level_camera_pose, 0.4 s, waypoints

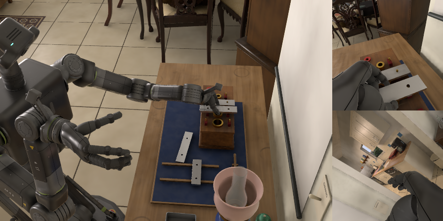R -130 604 570, 97 -2 22, 23 8 -97, 96, tips 15 -12 123, 21 106 124, 4 106 125, -13 107 122, -28 104 102. L 170 1075 1151, 47 88 -5, -11 0 -99, 19, tips 15 -23 124, 15 -69 125, 6 -45 63, -10 -43 56, -22 -42 51. Base. Camera 1233, -3 68 73, 100 5 0
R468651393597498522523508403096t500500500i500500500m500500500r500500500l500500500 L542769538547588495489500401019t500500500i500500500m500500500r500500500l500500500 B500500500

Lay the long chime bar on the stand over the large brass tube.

R467651393597499522522508403096 L542772538547588495489500401003t501487497i502512497m500501500
